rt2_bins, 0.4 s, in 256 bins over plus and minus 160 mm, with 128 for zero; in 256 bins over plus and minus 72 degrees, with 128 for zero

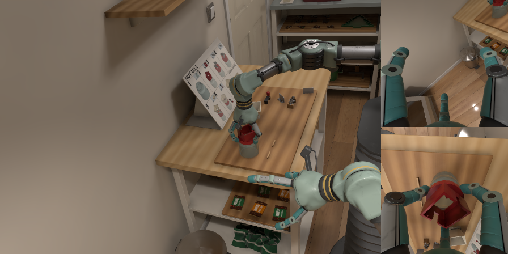R 596 20 98, 1 0 -100, 90 -44 1, 66, tips 0 -40 145, 38 19 144, -34 22 144. L 358 432 284, 84 -13 -52, -21 -97 -9, 142, tips 0 82 147, 71 -41 147, -71 -41 147. Base. Camera 148 1038 986, 46 -67 -58, -87 -45 -18

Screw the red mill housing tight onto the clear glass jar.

0 128 128 128 128 128 103 164 128 128 128 128 128 128 128 128 128 128 128 128 128 128 128 0 128 128 128 128 128 128 128 128 128 128 128 128
